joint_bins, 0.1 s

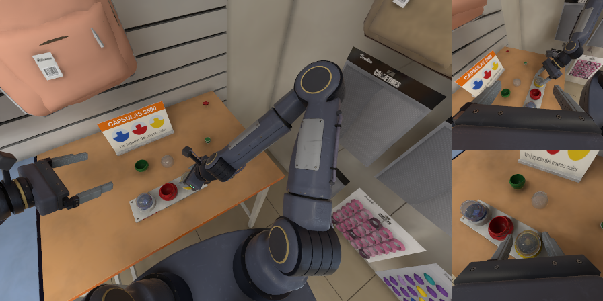R joints 17 52 38 130 39 -32 91, 419 -10 58, 45 45 -77, 71 -71 0, 63. L joints 24 -3 -2 124 50 60 57, 382 198 282, 43 -75 -50, -89 -46 -6, 110. Torso joints 533. Base. Camera 40 -24 717, 54 -20 -82, -34 -94 0

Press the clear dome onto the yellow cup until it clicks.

126 121 129 129 134 132 127 145 128 128 128 128 128 128 128 255 128 128 128 128
